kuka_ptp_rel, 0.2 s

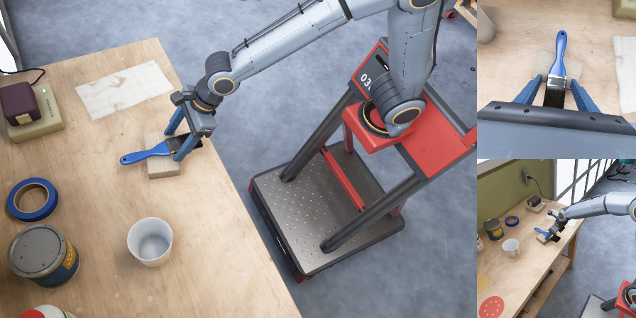R joints 15 17 111 10 26 -18, 692 -143 56, 45 -4 -89, -8 -100 1, 75. Torso joints 538. Camera 845 373 935, -29 -40 -87, -89 44 10

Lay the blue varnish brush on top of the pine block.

PTP_REL {A1 0.00, A2 -0.07, A3 -0.03, A4 -0.02, A5 0.11, A6 0.03}
